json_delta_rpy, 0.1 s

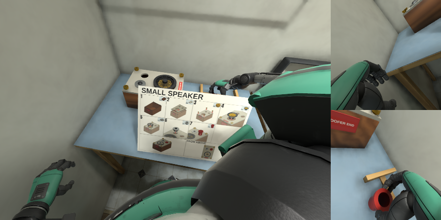R 340 -611 56, -1 0 -100, 99 -16 -1, 46, tips 15 16 124, 24 77 125, 6 77 125, -10 40 60, -21 40 54. L 370 167 39, 39 -15 -91, -84 35 -41, 46, tips 15 -17 124, 21 -77 125, 4 -77 125, -13 -77 121, -27 -79 109. Base. Head -35 48. Camera 96 -56 569, 49 -38 -79, -57 -82 4

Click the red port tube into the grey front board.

{"right": {"position": {"x": 0.4, "y": 0.0, "z": 1.5}, "grip": 0.33}, "left": {"grip": 0.48}}
